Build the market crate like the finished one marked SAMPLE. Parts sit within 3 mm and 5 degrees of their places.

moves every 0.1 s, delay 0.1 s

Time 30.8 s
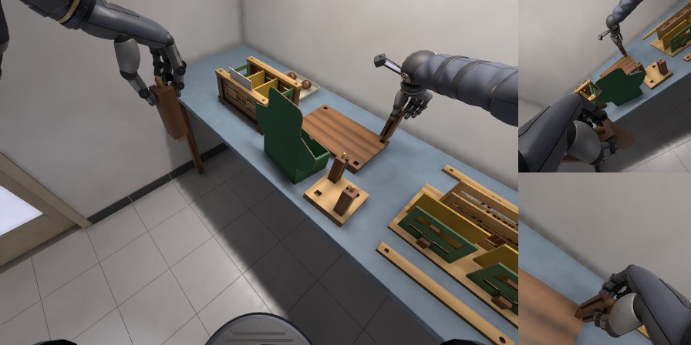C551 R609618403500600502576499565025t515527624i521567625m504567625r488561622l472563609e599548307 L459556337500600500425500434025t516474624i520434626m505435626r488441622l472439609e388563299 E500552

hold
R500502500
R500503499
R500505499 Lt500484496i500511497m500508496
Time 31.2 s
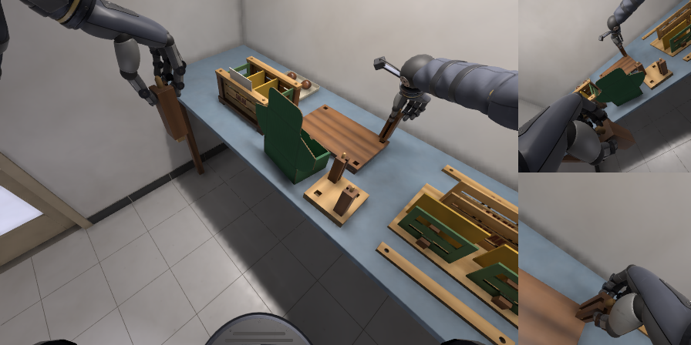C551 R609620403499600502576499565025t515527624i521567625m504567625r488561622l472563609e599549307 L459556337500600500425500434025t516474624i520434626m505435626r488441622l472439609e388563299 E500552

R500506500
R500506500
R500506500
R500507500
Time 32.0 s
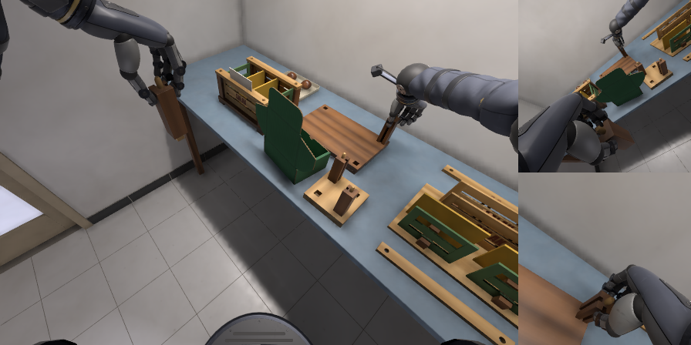C551 R609624403499600502576499565024t515527624i521566625m504567625r488561622l472563609e598552308 L459556337500600500425500434025t516475624i521435626m504435625r488441622l472439609e388563299 E500552

hold
Rt502512497i500492498m500496499
Rt500504500i500497500m500499500
Rt500499500i500501500m499501500r500501500l500501500
Rt500498500i500502500m500502500r500503500l500503500
Rt500497500i499504500m500504500r500504500l500504500 Lt499483495i500510497m500507497
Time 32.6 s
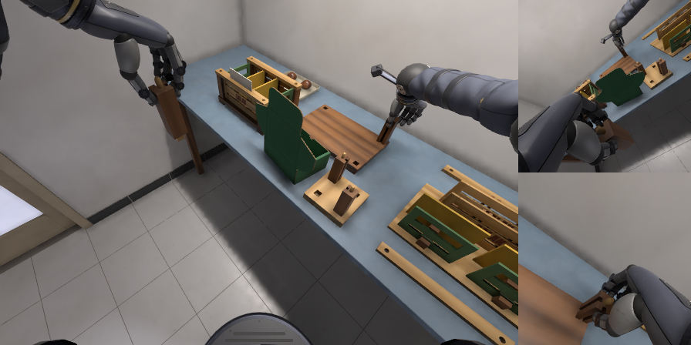C551 R609624403499600502576499565027t515525624i521567626m504568625r488562622l472564609e598552308 L459556337500600500425500434025t516475624i521435626m504435625r488441622l472439609e388563299 E500552

Rt500497500i499504500m500505500r500505500l500505500
Rt500491500i500509500m500509500r500511500l500513500
Rr500512500l500513500
Rr500510500
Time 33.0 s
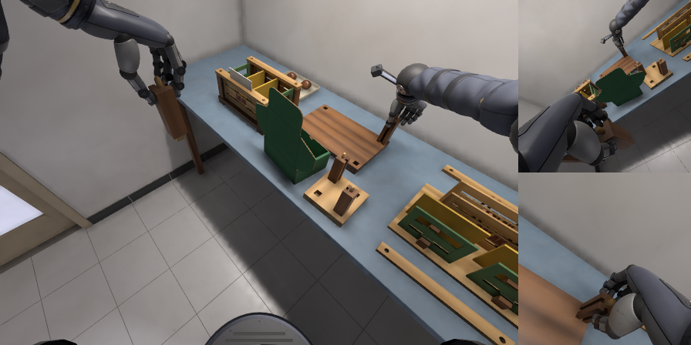C551 R609624403499600502576499565041t515519624i521575626m504576625r488572622l472575609e598552308 L459556337500600500425500434025t515475624i521435626m504435625r488441622l472439609e388563299 E500552

hold
hold
hold
R500498500
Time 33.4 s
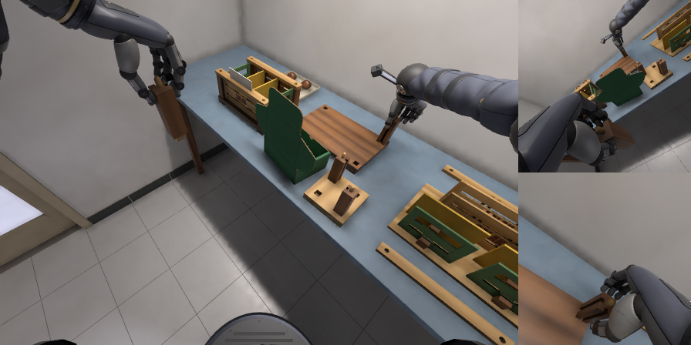C551 R609624403499600502576499565048t515516624i521578626m504578625r488579622l472580609e598552308 L459556337500600500425500434025t515475624i521435626m504435625r488441622l472439609e388563299 E500552

R500489500
R500478500
R499466498500499500500
R496458494500497500500e511474490
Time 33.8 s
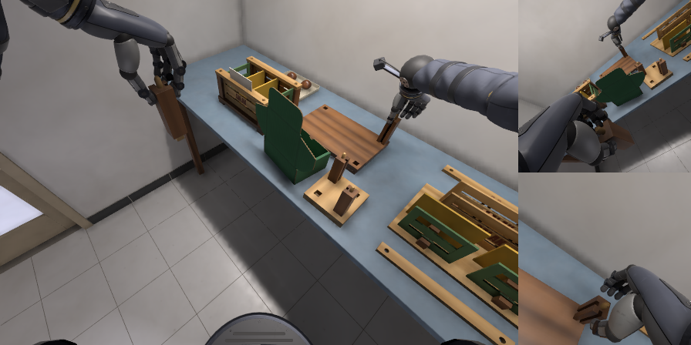C551 R609616403499600502575499566048t515516624i521578626m504578625r488579622l472580609e600548307 L459556337500600500425500434025t515475624i521435626m504435625r488441622l472439609e388563298 E500552

R487455482500489500500
R477458468499480500500 Lt502483496m500507498
R470467457499473500500
R465478452500469500500e538487456
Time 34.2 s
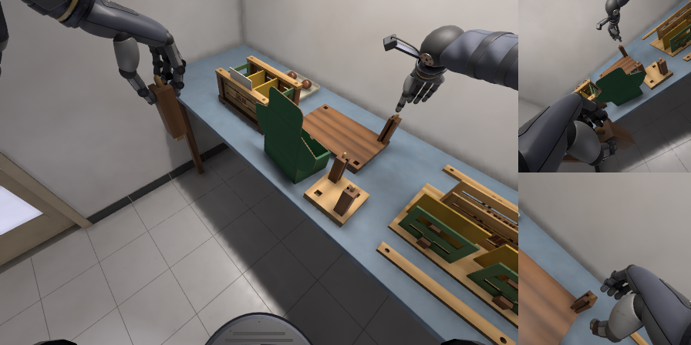C551 R600598391499600502556499583048t515516624i521578626m504578625r488579622l472580609e613535293 L459556337500600500425500434025t515475624i521435626m504435625r488441622l472439609e389563299 E500552

R462488450500467500500e533495458
R462494450499467500500e527502463
R462498450498467500500e523507466
R462500450499467500500e519509469
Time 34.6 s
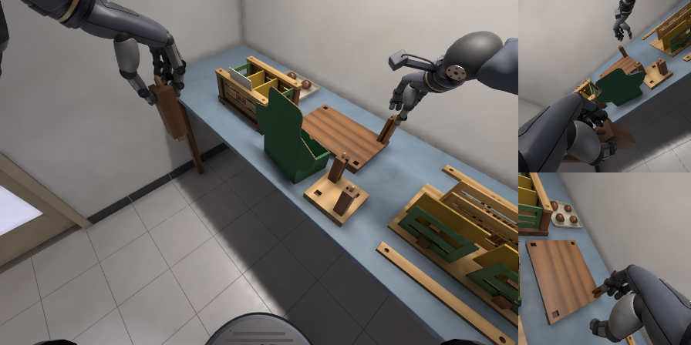C551 R584594369500600501510499599048t515516624i521578626m504578625r488579622l472580609e626535277 L459556337500600500425500434025t515475624i521435626m504435625r488441622l472439609e389563299 E500552

R462504450499467501500e516510472
R462507450499467501500e513511476
R462512450499467500500e511511479
R463519451499468500500e507512486
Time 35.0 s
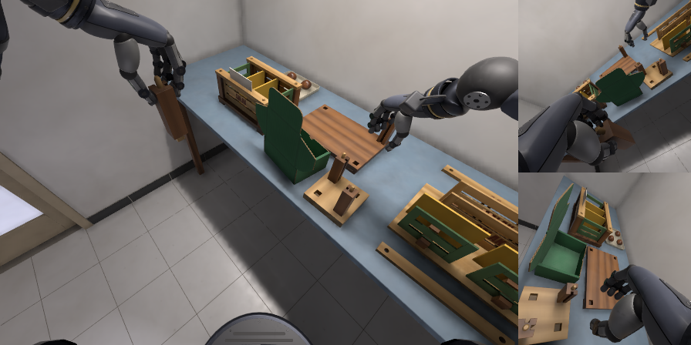C551 R568597347500600501462499593048t515516624i521578626m504578625r488579622l472580609e631540266 L459556337500600500425500434025t515475624i521435626m504435625r488441622l472439609e388563299 E500552

R467530457499471500500e505512492
R473540464499476500500
R483547477499486501500
R493547491500494501500
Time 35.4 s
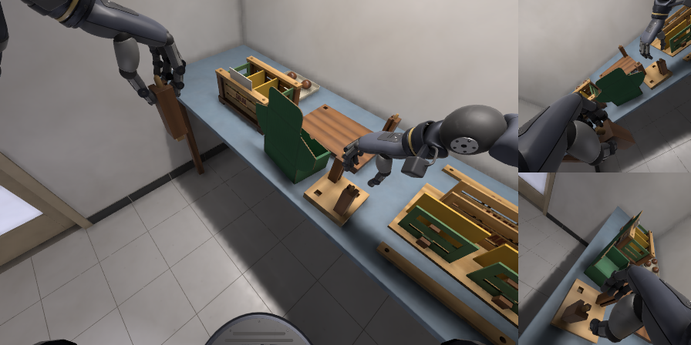C551 R556613332500600500433500575048t515516624i521578626m504578625r488579622l472580609e633545265 L459556337500600500425500434025t515475624i521435626m504435625r488441622l472439609e389563299 E500552

R498538498
R500525499
R500511500
R500503500
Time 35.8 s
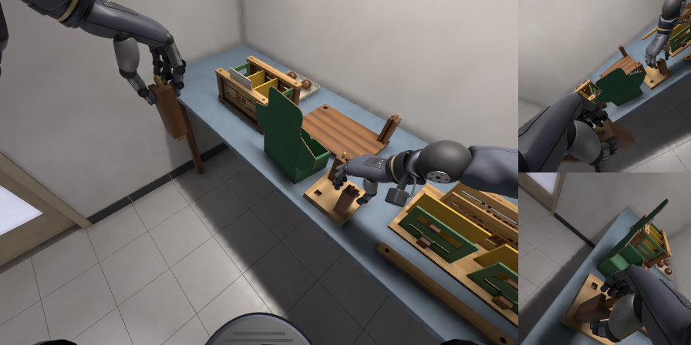C551 R556624332500600500432500574048t515516624i521578626m504578625r488579622l472580609e632548268 L459556337500600500425500434025t515475624i521435626m504435625r488441622l472439609e389563299 E500552

hold
hold
Rt500505500i500495500m500496500r500496500l501495500
Rt500506500i500494500r500495500
Ri500494500m500496501r500495500l500495500
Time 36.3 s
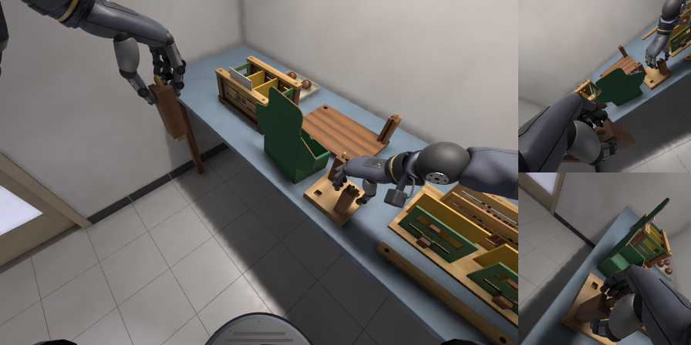C551 R556624332500600500432500574041t515519624i521574626m504575625r488576622l473576609e632548268 L459556337500600500425500434025t515475624i521435626m504435625r488441622l472439609e389563299 E500552

Rt500504500i500494500m500496501r500495500l500495500
Rt500504500i500494500m500495500r500495500l500495500
Rt500504500i500494500m500494500r500495500l500495500
Rt500504500i500494500m500494500r500494500l500495500
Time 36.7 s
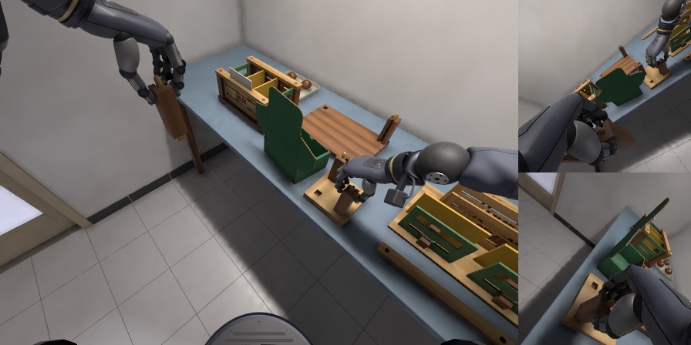C551 R556624332500600500432500574030t515524624i521567626m504570625r488569622l472570609e632548268 L459556337500600500425500434025t515475624i521435626m504435625r488441622l472439609e389563299 E500552

Rt500499500i500499500m500495500r500494500l500495500
R500500499m500494500r500494500l500495500
Rt501503499i500496499m500499499r500494500l500494500
Rt501511498i500493498m500499499
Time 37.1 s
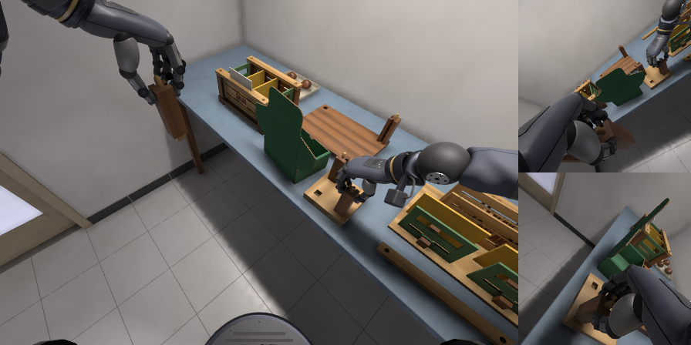C551 R556624332500600500432500574028t515522624i521565626m504565626r488562622l472564609e632548268 L459556337500600500425500434025t515475624i521435626m504435625r488441622l472439609e389563299 E500552

Rt501517497i500491498m500498499
R500498500t501520495i500489497m500496498
R500490500t502518495m500495498r500499500
R500479501t502518495i499487496m500494498l500499500
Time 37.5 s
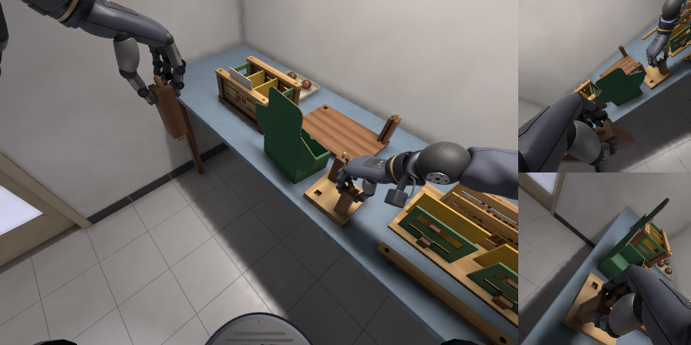C551 R556623332500600500432500574025t515526624i522565626m504566625r488559622l472561609e632548267 L459556337500600500425500434025t515475624i521435626m504435625r488441622l472439609e389563299 E500552

R500466501r500499500
R501458503
R507452513
R513452526
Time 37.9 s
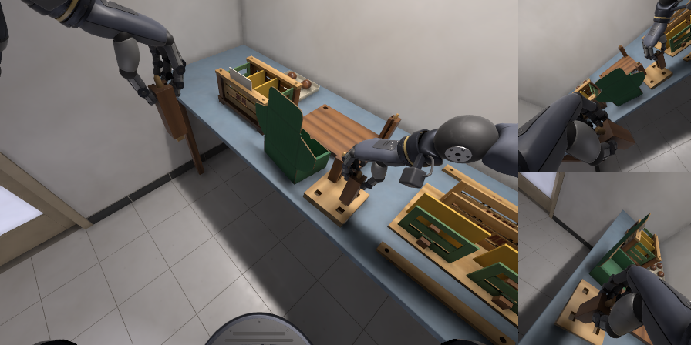C551 R557606334500600501432499574025t515526624i521565626m504566625r488558622l472560609e633544264 L459556337500600500425500434025t515475624i521435626m504435625r488441622l472439609e389563299 E500552

R520463540500501500500
R525477550
R528490555500501500500
R528500555500502500500e485495530
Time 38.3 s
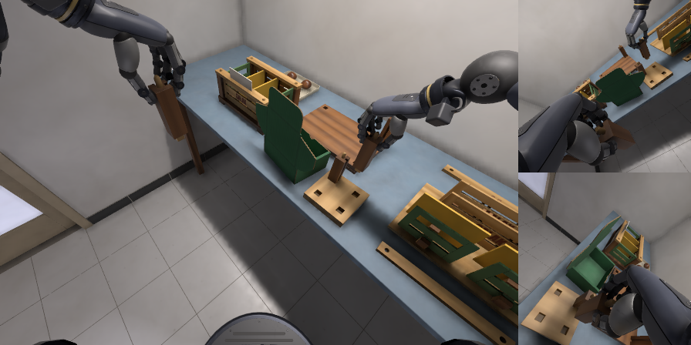C551 R568594354500600500433500574025t515526624i521565626m504566625r488558622l472560609e629541272 L459556337500600500425500434025t515475624i521435626m504435625r488441622l472439609e389563299 E500552

R527514552e484501531
R524527547e484507529
R517539533501501499500
R511543519
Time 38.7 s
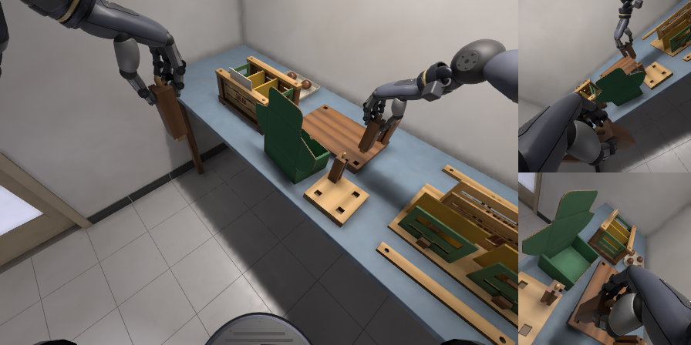C551 R577605374499600500434500575025t515526624i521565626m504566625r488558622l472560609e623544284 L459556337500600500425500434025t515475624i521435626m504435625r488441622l472439609e389563298 E500552

R505536507
R501524501
R500511499
R500503499
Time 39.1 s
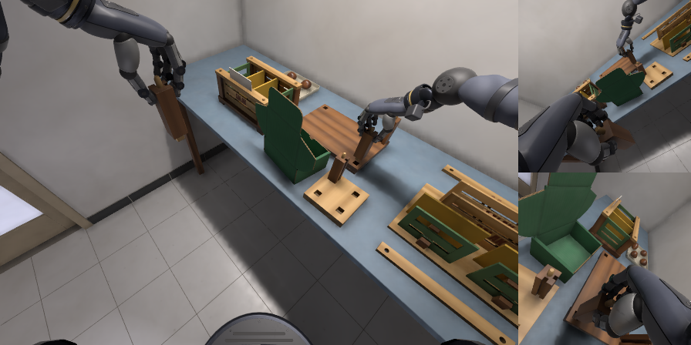C551 R578616376500600500435500576025t515526624i521565626m504566625r488558622l472560609e621549287 L459556337500600500425500434025t515475624i521435626m504435625r488441622l472439609e388563299 E500552

hold
hold
R500504499500501501500
R500508499
R500508499500500501500
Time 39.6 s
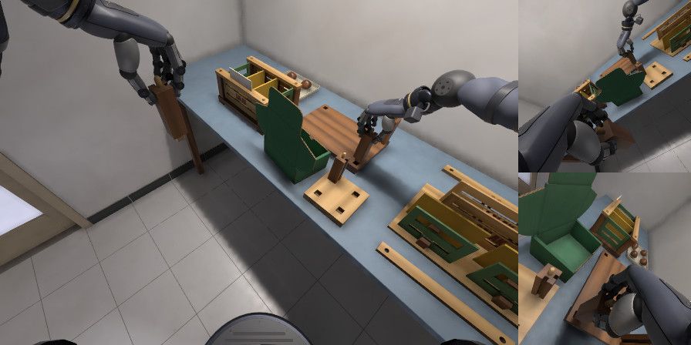C551 R578617376499600500435499576025t515526624i521565626m504566625r488558622l472560609e622550286 L459556337500600500425500434025t515475624i521435626m504435625r488441622l472439609e389563299 E500552

R500505500
R500505500
R500506500
R500506500
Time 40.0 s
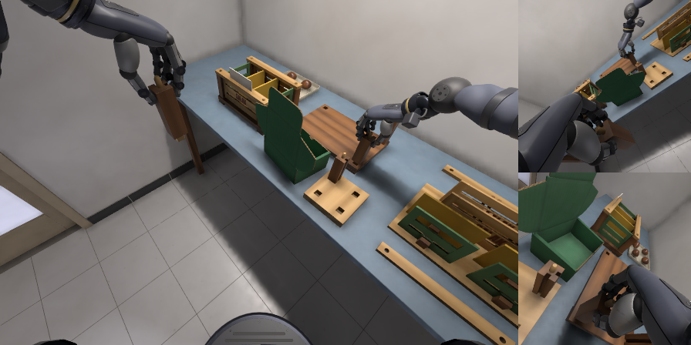C551 R578620376499600500435499576025t515526624i521565626m504566625r488558622l472560609e621551287 L459556337500600500425500434025t515475624i521435626m504435625r488441622l472439609e389563299 E500552

R500506500
R500507500
R500507500
hold
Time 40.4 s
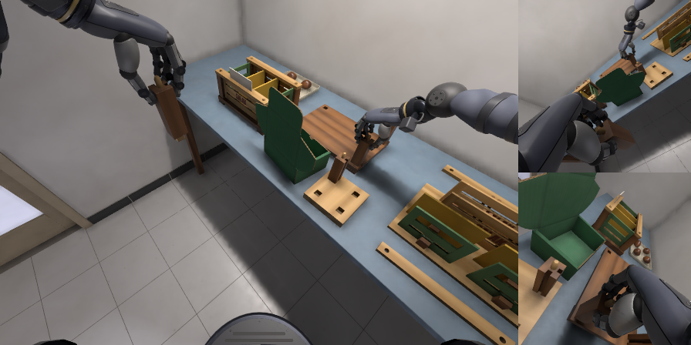C551 R579623376499600500435499576025t515526624i521565626m504566625r488558622l472560609e621552287 L459556337500600500425500434025t515475624i521435626m504435625r488441622l472439609e389563299 E500552

hold
R500501499t501513497i499490497m501495498
Rt500504499i500497499m500498499
Rt500499500i500501500m500501500r500501500l500501500
R500501500t500498500i500502500m500502500r500503500l500503500
Rt500497500i500503500m500504500r500504500l500504500
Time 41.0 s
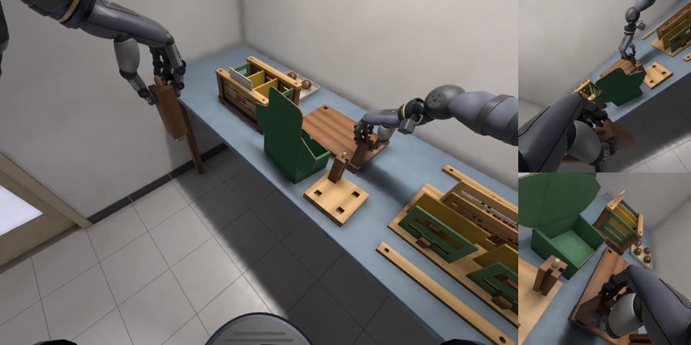C551 R579624376499600501435499576028t514524624i521566626m504567625r488559622l472561609e621553287 L459556337500600500425500434025t515475624i521435626m504435625r488441622l472439609e389563299 E500552

Rt500496500i500504500m500504500r500505500l500505500
Rt500491500i500512500m500510500r500513500l499517500
Rt501493500i500510500
Rt501496500r500512500l501512500
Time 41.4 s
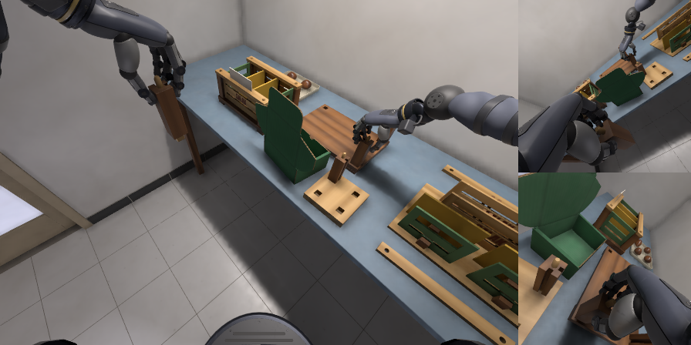C551 R578624376499600500435499576043t514517624i521575626m504575625r488569622l471574610e621553287 L459556337500600500425500434025t515475624i521435626m504435625r488441622l472439609e388563299 E500552

Rr500507500
hold
hold
R500498500
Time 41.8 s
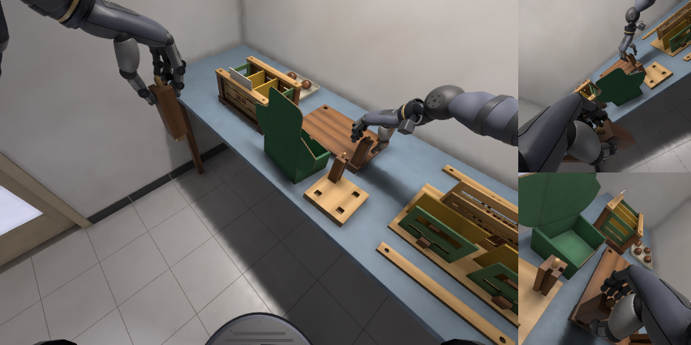C551 R578624376499600501435499576049t515515624i521579626m504578625r488578622l473581610e621553287 L459556337500600500425500434025t515475624i521435626m504435625r488441622l472439609e388563299 E500552

R500491500e500493499
R500481500e501489498
R499471499e502487497
R496466496
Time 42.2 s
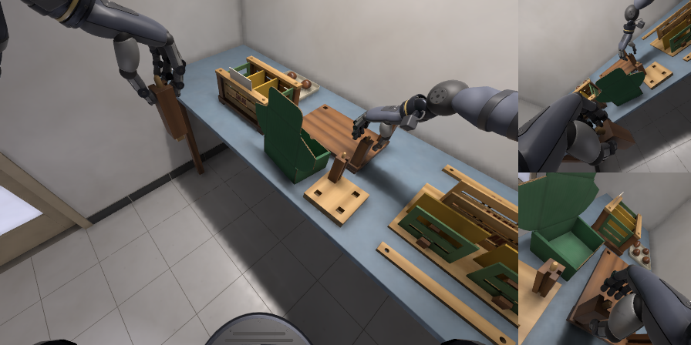C551 R578618376499600501435499576049t515515624i521579626m504578625r488578622l473581610e621548286 L459556337500600500425500434025t515475624i521435626m504435625r488441622l472439609e389563299 E500552

R484464488500499500500
R471467478500498499500
R462476471499498499500
R460490470499498499500e501486495
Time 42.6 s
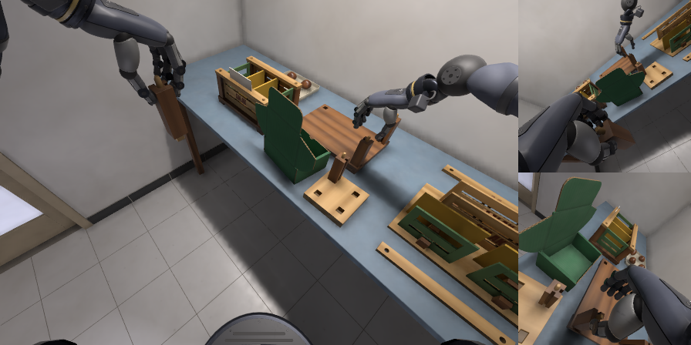C551 R570604369500600501434499575049t515515624i521579626m504578625r488578622l473581610e623542282 L459556337500600500425500434025t515475624i521435626m504435625r488441622l472439609e388563299 E500552

R468516477e498496502
R480539486e497506506
R491546493499499501500e496513509
R498540498e497512507
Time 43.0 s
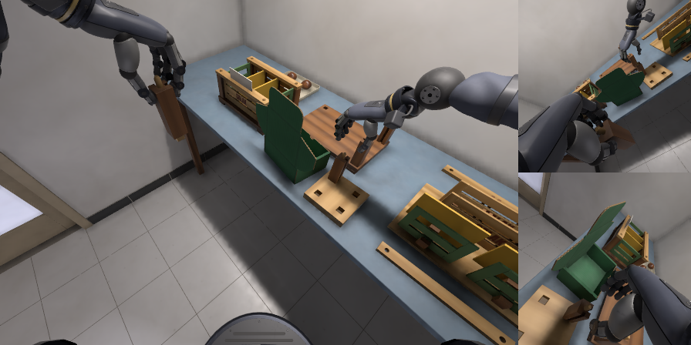C551 R558613360500600500433500574049t515515624i521579626m504578625r488578622l473581610e623543284 L459556337500600500425500434025t515475624i521435626m504435625r488441622l472439609e389563299 E500552

R500529499e497510506
R500519499
R500509500
hold
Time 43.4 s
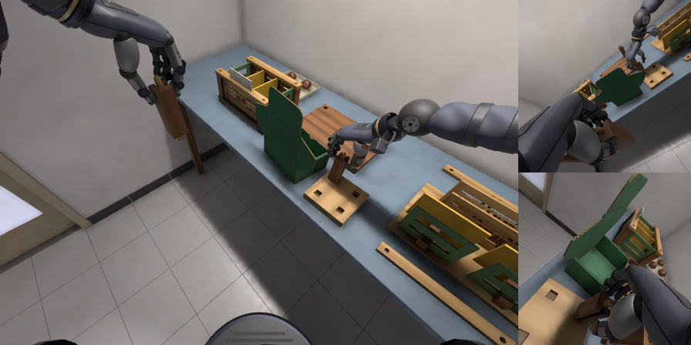C551 R558625360500600499432500573049t515515624i521579626m504578625r488578622l473581610e621546286 L459556337500600500425500434025t515475624i521435626m504435625r488441622l472439609e389563299 E500552

hold
hold
Rt500505500i500495500m500496500r500495500l500498500
Rt500506500i500494500m500495500l500497500
Ri500494500m500495500r500494500l500497500
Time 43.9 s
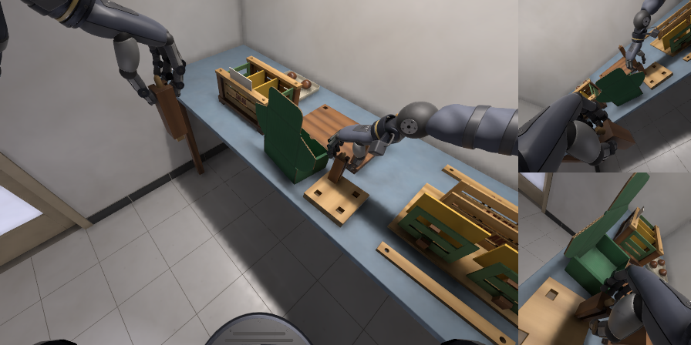C551 R558625360500600500432500573044t515517624i521576626m504576625r488576622l473580610e621546286 L459556337500600500425500434025t515475624i521435626m504435625r488441622l472439609e389563299 E500552

Rt500504500i500493499m500495500r500494500l500497500
Rt500504500i500493500m500495500r500494500l500497500
Ri500494500m500495500r500494500l500497500
Rt500504500i500495500m500495500r500494500l500496500
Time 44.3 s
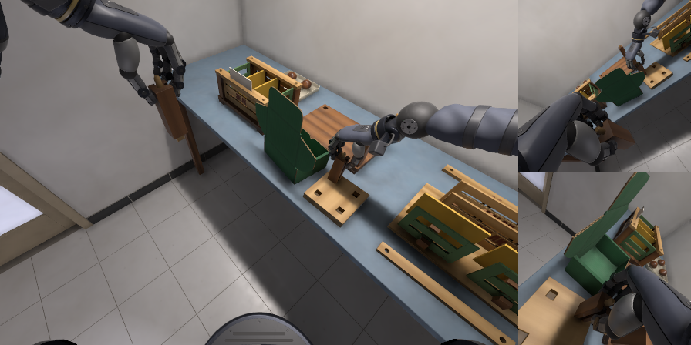C551 R558625360500600500432500573031t515523624i521568626m504570625r488568622l473576610e621546286 L459556337500600500425500434025t515475624i521435626m504435625r488441622l472439609e389563299 E500552

Rt500504500i500493500m500495500r500494500
Rt500499500i500499500m500495500r500494500l500496500
Rt500503499i500497499m500499499l500493500
Rt501511498i500494498m500499499l500489500
